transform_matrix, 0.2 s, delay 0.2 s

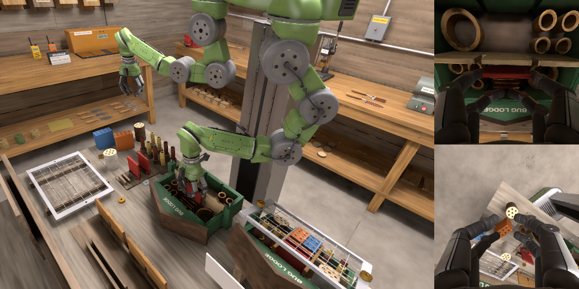R 306 -531 1063, 0 0 -100, -78 63 0, 25, tips 18 -21 146, 18 21 147, -18 21 147, -18 -20 147. L 278 65 895, 0 0 -100, -27 96 0, 74, tips 18 45 146, 18 -45 147, -18 -11 141, -18 10 141. Base. Camera 576 656 1581, -46 -68 -57, -85 52 7
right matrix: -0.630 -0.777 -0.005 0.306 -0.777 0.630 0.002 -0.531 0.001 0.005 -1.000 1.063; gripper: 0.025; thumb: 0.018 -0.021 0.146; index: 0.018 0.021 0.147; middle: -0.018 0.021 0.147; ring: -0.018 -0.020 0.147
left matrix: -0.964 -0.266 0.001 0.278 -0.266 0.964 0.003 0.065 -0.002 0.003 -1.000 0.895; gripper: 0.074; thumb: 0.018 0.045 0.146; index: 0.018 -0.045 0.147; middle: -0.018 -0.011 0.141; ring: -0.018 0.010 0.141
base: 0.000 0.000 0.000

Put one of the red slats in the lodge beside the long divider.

right ring: -0.018 -0.021 0.147
left matrix: -0.964 -0.266 0.003 0.279 -0.266 0.964 0.002 0.065 -0.003 0.001 -1.000 0.895; gripper: 0.081; thumb: 0.018 0.048 0.146; index: 0.018 -0.049 0.147; middle: -0.018 -0.015 0.141; ring: -0.018 0.014 0.141
